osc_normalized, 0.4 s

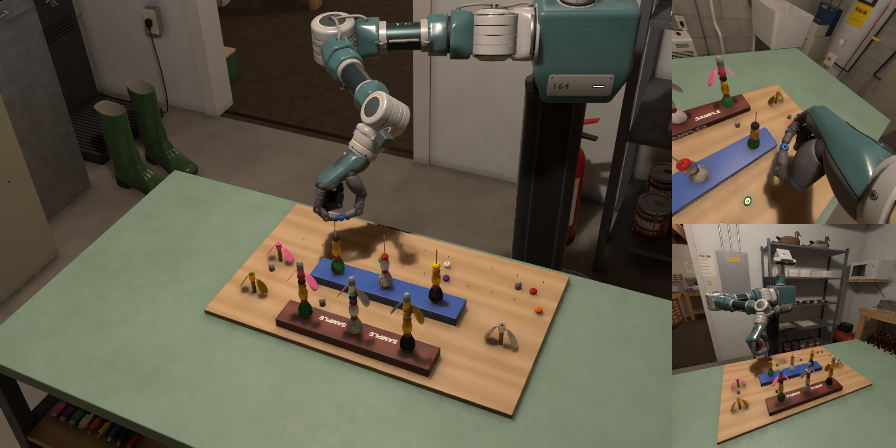R 477 -456 111, 35 9 -93, 24 -97 0, 2, tips 18 33 106, 19 58 107, 6 44 68, -10 41 61, -21 41 55. Base. Camera 1659 -247 1054, -77 -14 -62, -13 99 -6

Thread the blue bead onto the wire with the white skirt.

[0.339, 0.369, 0.218, 0.000, 0.000, 0.000, 1.00, 0.000, 0.000, 0.000, 0.000, 0.000, 0.000, 0.000, 0.000, 0.000, 0.000, 0.000, 0.000, 0.000, 0.000, 0.000, 0.000, 0.000, 0.000]
